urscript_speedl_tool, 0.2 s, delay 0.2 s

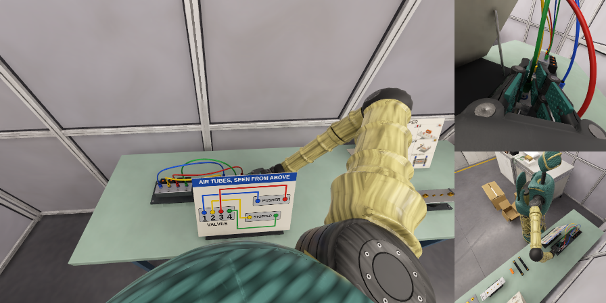R 55 734 485, -97 9 -24, -24 1 97, 14. Base. Head -30 46. Camera 834, 0 72 69, 100 0 0

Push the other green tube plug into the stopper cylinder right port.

speedl(in_tool([-0.026, -0.003, 0.007, 0.00, 0.00, 0.00]), a=5)
rq_move(255)
set_base([0.000, 0.000, 0.00])
set_head([0.00, 0.00])
